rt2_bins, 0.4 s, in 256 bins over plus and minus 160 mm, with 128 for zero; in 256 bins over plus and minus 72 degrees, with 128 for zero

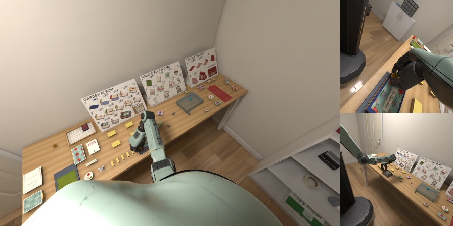R 287 421 58, -2 0 -100, -98 21 2, 17, tips 20 38 149, 31 75 150, 8 73 150, -13 48 77. Base. Head 33 52. Camera 94 42 928, 52 34 -79, 54 -84 0

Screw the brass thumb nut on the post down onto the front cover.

0 129 128 129 127 128 67 247 127 129 128 127 127 127 128 128 128 128 128 126 128 128 128 128 128
